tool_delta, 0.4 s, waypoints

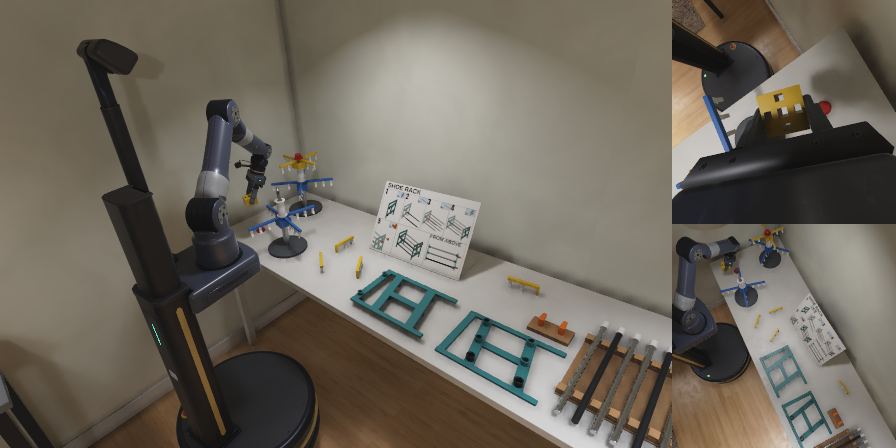R -456 737 1643, -38 91 -18, -46 -1 89, 53. Base. Camera 960, -5 48 88, 100 10 0

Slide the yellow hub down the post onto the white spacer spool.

R489416384480500544491 B500500500
